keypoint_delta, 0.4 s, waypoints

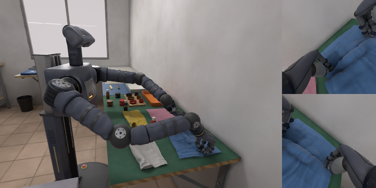R 326 505 627, 1 100 5, 95 -2 31, 0, tips 15 36 124, 21 50 125, 3 48 125, -13 47 121, -27 49 109. L 269 507 807, 3 100 -4, -99 3 -13, 0, tips 10 -48 123, 21 -46 124, 4 -59 125, -12 -47 122, -28 -75 109. Base. Camera 522, 1 33 95, 100 -3 0

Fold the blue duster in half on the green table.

R499500498502500500502500500t507544474i496473485m503486493r500501500l500501500 L500500499500500502500500502t506490497i499507497m500505499r500500500l500514500 B500500500
